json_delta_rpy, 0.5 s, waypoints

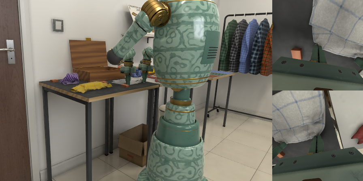R 382 -117 819, 0 14 -99, -20 -97 -14, 2. L 404 36 813, 0 0 -100, -6 -100 0, 2. Base. Camera -597 1108 1094, 64 -74 -22, -75 -66 4

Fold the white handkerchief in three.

{"right": {"position": {"x": 14.0, "y": -1.9, "z": 24.2}, "rotation": {"roll": -1.9, "pitch": 4.0, "yaw": 0.9}, "grip": 0.03}, "left": {"position": {"x": 11.9, "y": -0.7, "z": 28.8}, "rotation": {"roll": 0.0, "pitch": 3.0, "yaw": -1.3}, "grip": 0.03}, "base": {"forward": 0.0, "left": -0.1, "turn_left": 0.0}}
